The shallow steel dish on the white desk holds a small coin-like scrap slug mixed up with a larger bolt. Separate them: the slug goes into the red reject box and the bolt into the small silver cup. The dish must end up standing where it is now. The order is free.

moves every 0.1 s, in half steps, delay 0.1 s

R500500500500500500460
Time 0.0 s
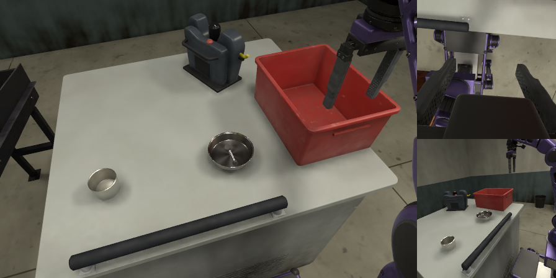C548 R562581346500600499596500527080e556563271

R493508505500500500460
R483520513500500500460
R467538527500500500468
R451556539
R441568547
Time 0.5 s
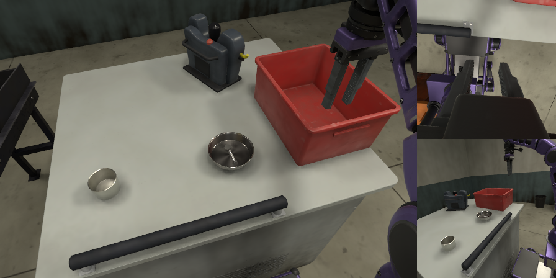C548 R555589351500600499596500527030e554563272

R439572548
R439572550
R437572549
R439574548
R441574547
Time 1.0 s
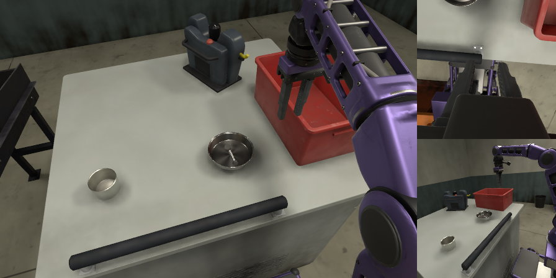C548 R540607363500600499596500527030e551565278

R441574547
R443576547
R446578543503502501500
R448580543
R449582540
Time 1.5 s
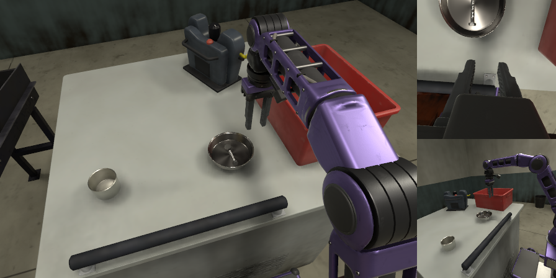C548 R523630376500600500596500526030e545571291

R452586539
R459586532
R465586528
R475570520
R487550511
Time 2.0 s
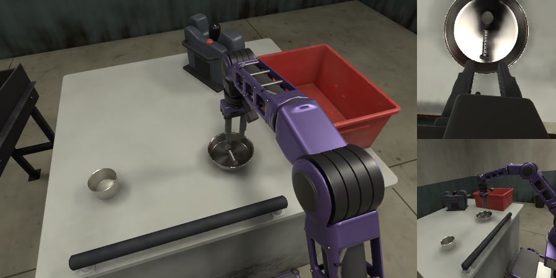C548 R513651384500600499596500526030e540578300

R495526504
R498510501
hold
hold
R500502500
R502516499
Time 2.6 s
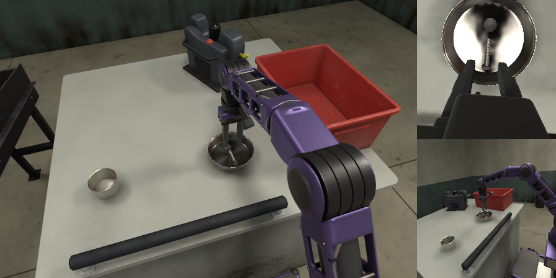C548 R512656385500600500597501526030e539579302

R503536497500498500500
R503558497500496500500
R503570497
R502560499500498500500
R502540499
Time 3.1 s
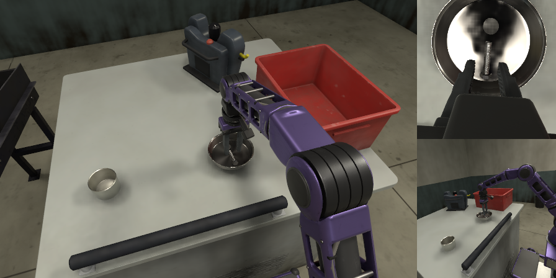C548 R513669384500600500596501528030e539581304

R500520500
hold
hold
hold
R500500500500500500470
hold
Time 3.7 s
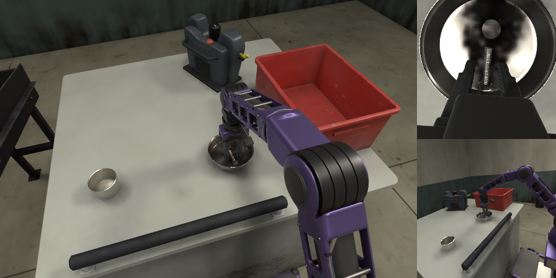C548 R513673384499600500596501529030e539581305

hold
hold
hold
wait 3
R500480500
R497456499
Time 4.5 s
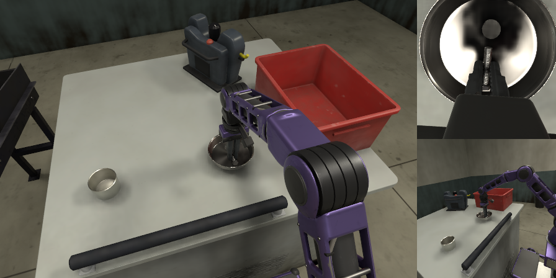C548 R513673384499600500596501529008e539581305

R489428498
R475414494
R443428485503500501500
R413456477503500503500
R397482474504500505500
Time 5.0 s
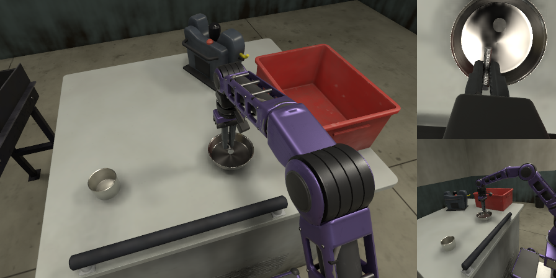C548 R507655383499600501596501529008e537579301

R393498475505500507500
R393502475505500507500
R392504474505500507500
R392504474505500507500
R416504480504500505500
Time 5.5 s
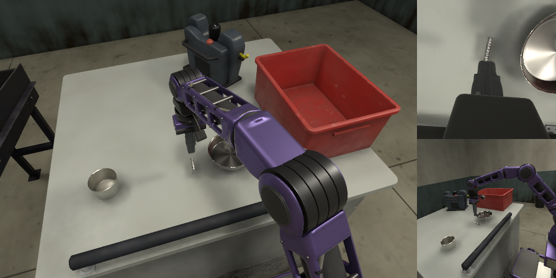C548 R475654375494600505596505529000e526581298

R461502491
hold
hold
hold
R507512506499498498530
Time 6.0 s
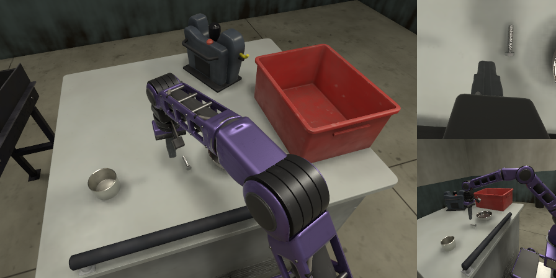C548 R467654373492599507596506529000e524581298

R513528517496496495500
R524552530493492492500
R531566538493488492500
R529572534495488491500
R522568526495492493500
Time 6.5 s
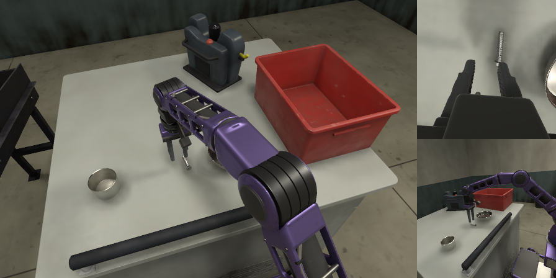C548 R472664379497600502594503534030e522588305

R511552513
R504534505
R500516500502500499500
hold
R500500500
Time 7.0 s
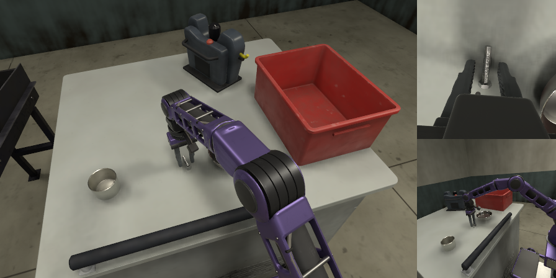C548 R475676382500600500593500537030e521593310

hold
R500500500500500500470
hold
hold
hold
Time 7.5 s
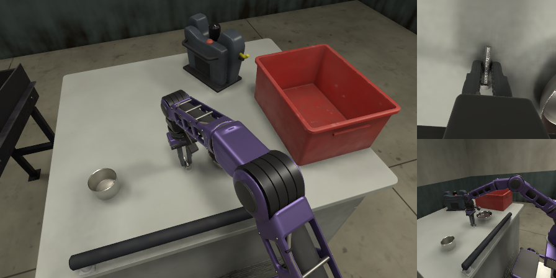C548 R475676382500600500593500537010e521593310

hold
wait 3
R500480500
R498456501
R490428497
R476416492
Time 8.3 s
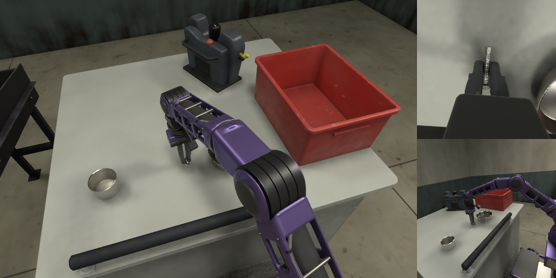C548 R475670382500600500593500537009e521592309

R447428479501500504500
R420454468505500507500
R403478463507500508500
R399492463508500510500
R397498463508500510500
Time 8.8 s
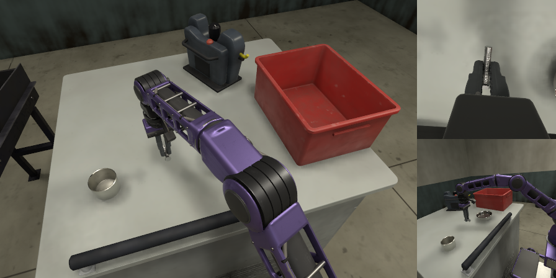C548 R456656375495600504593503537009e514592304

R396500461508500510500
R396500461508500510500
R399498463508500510500
R404500465508500510500
R412500468505498509500
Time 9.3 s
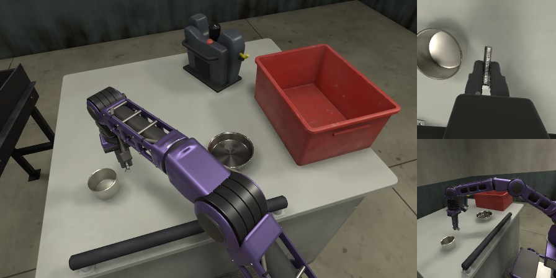C548 R431656366488599510592508538009e504596300

R433500475505498507500
R458500484
R480498492
R493500498501500502500
hold
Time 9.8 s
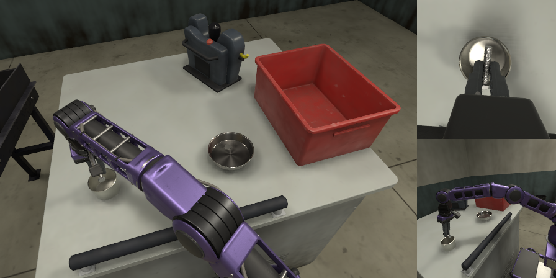C548 R416656360483598514592510539009e496602298

hold
R499514498
R497530497
R497542497
R497546497
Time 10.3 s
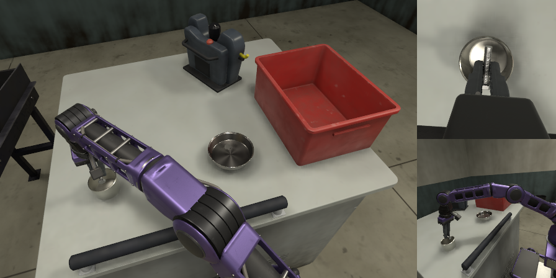C548 R415659360482597514592511539009e496601297

R499546498
R500544500
R501538502
R500528500
R500514500
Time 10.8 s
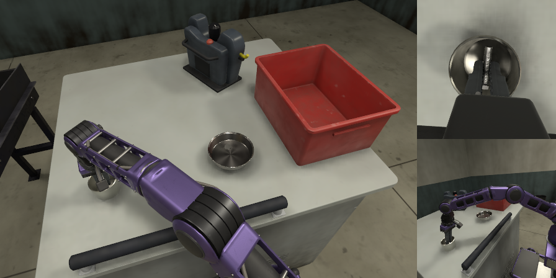C548 R415671360482597514592511539009e496602298

hold
hold
R500500500500500500514
R500500500500500500509
hold
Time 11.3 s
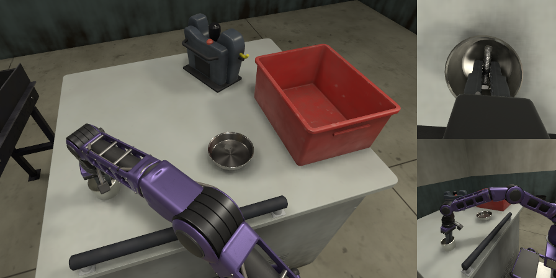C548 R415673360482597514592511539017e496602298

hold
R502496499
R502482499
R503462497
R509436497
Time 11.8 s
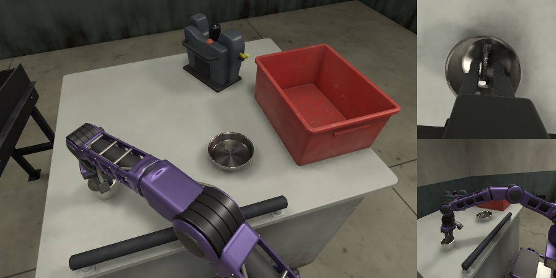C548 R415671360482597514592511539018e496601298

R520416497
R544420509499500498500
R570442521497500497500
R586468532496500495500
R595486538495500493500
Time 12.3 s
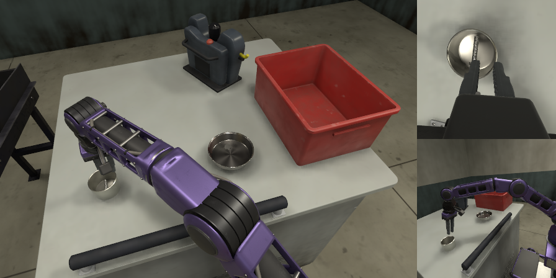C548 R427652362483598513592510538018e506591297

R595500540495500493500
R595504540496500495500
R595504540496500495500
R597504539495500493500
R597504539495500493500
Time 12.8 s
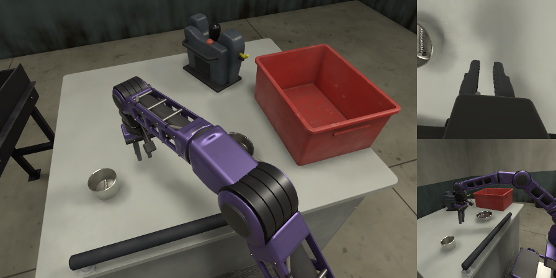C548 R450652372488599510592508538018e516586299

R597504539495500493500
R595504540493500494500
R595504540495500493500
R595506540496500495500
R595508540496500495500
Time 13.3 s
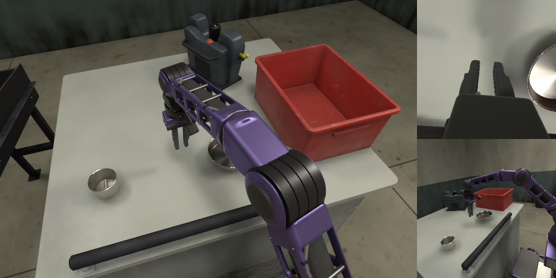C548 R476653382493600505592504538018e526585304

R597510539495500493500
R595512538495500493500
R588516536496500495500
R578522533496500495500
R555522522
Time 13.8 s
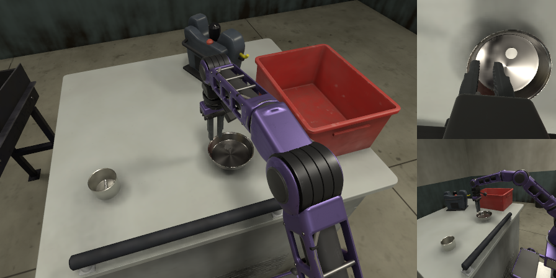C548 R504656393498600501592501538018e535588311

R533520514499500496500
R512512504
hold
R500500500
hold
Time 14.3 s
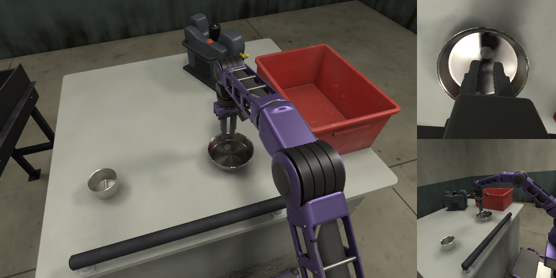C548 R510660396500600500592500538018e536589312

R500502500500500500518
R500512500
R500528500
R500544500
R500554500
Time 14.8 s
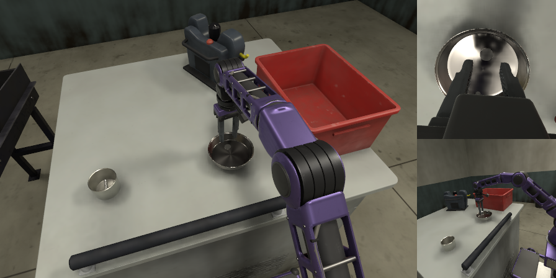C548 R510664396500600500592500538036e536590313

R500546500
R500530500
R500514500
R500504500
hold
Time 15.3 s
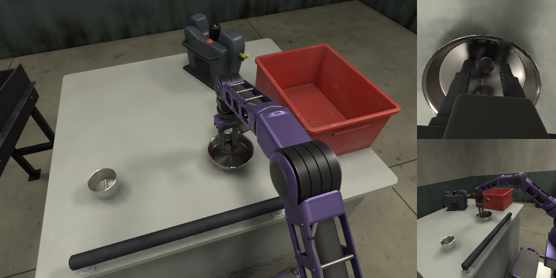C548 R510673396500600500592500538036e536591314

hold
R500500500500500500464
hold
hold
hold
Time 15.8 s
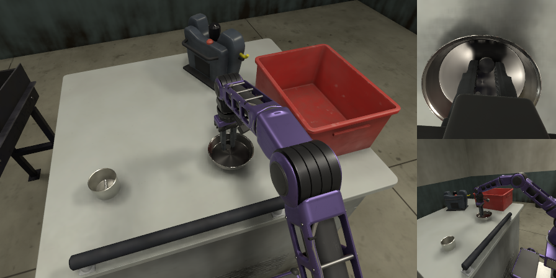C548 R510673396500600500592500538021e536591314

hold
hold
R500480500
R505456502
R515430507503500501500
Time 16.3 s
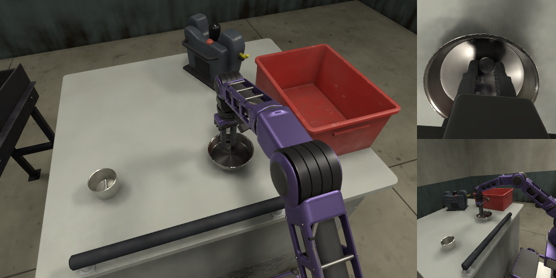C548 R510668396500600500592500538021e536590313

R528412511504500500500
R538402512506500498500
R543402514508500497500
R550408516508500497500
R559412517506500498500
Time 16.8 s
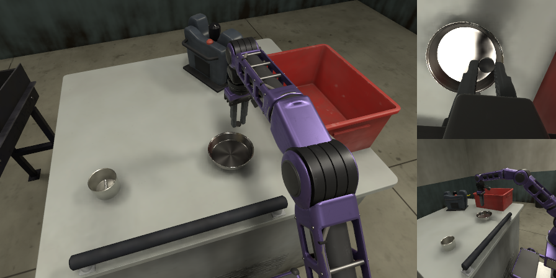C548 R521643399501600506592497538021e541586310

R568418518506500498500
R577428519508500499500
R587440517508500499500
R594450519506500498500
R601468518506500498500
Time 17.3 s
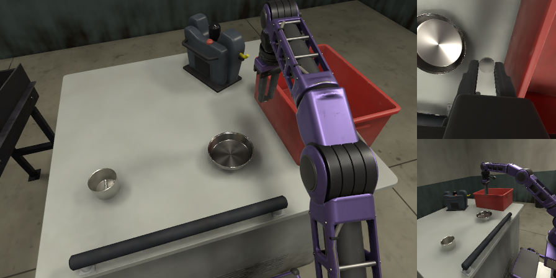C548 R540626404502599512592494538021e547586312

R604482517508500497500
R606496516508500497500
R603512520508500497500
R596534522506500500500
R586548524506500500500
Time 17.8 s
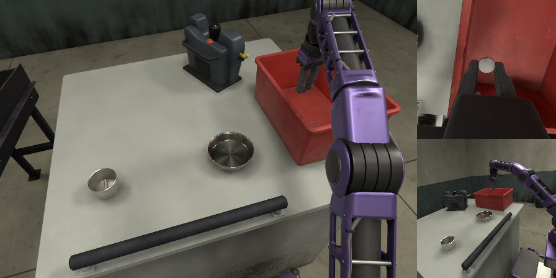C548 R568624409503598518592490538021e558588313

R567568526502500499500
R548580527497500499500
R527590528496500500500
R515594529496500500500
R503594526496500501500
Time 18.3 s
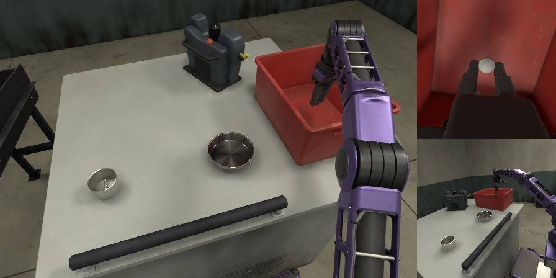C548 R581645416503598517592491538021e566594318

R496594525494500502500
R493590522
R491586522496500501500
R493564515
R496544512498500501500
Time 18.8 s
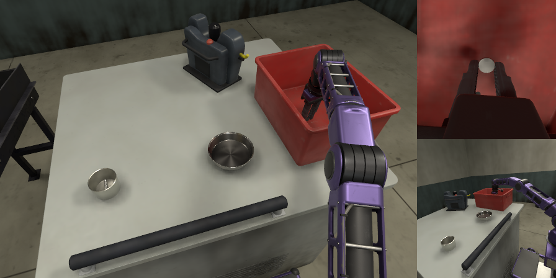C548 R580670422502599512592494538021e567608327

R500518504
hold
hold
hold
R500500500500500500540
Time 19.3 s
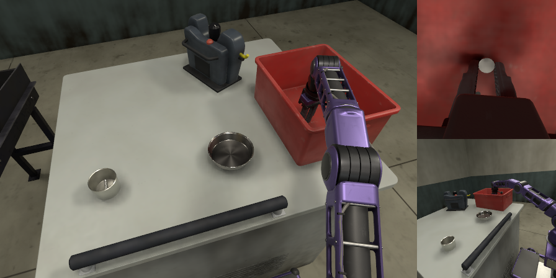C548 R580673423502599512592494538021e567610328

R500498500500500500540
R500498500500500500540
R499500498500500500540
R499500498500500500530
hold
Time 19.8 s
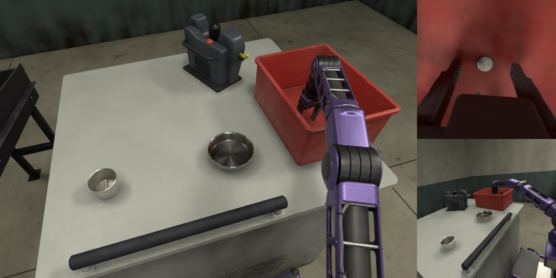C548 R580673423502599512592494538079e567609328

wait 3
R500498500
R501494497
R502484495
R503472490
R503448480
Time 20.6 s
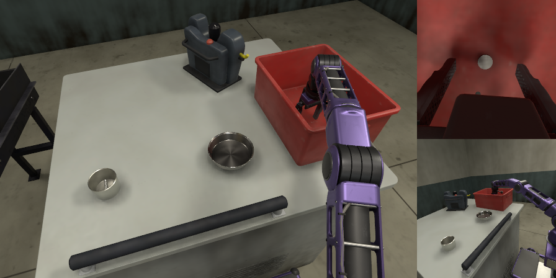C548 R580671422502599512592494538080e567608327

R506426470
R508412465
R508410465500500500500
R506410464
R506410464
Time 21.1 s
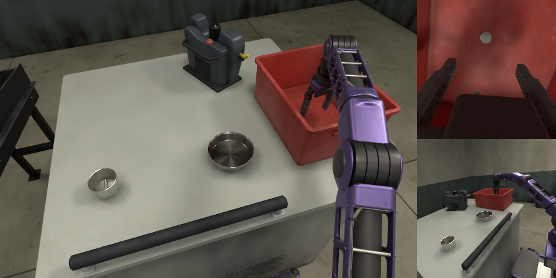C548 R582649414502599513592493538080e567595319

R508410465500500500500
R508412465
R507418468
R505426473500500500500
R503446480
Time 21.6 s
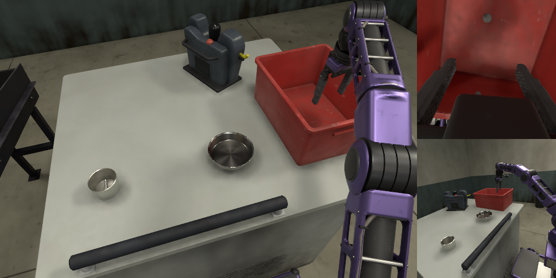C548 R584627405502599513592493538080e567590314

R503466486
R502486493
hold
hold
hold
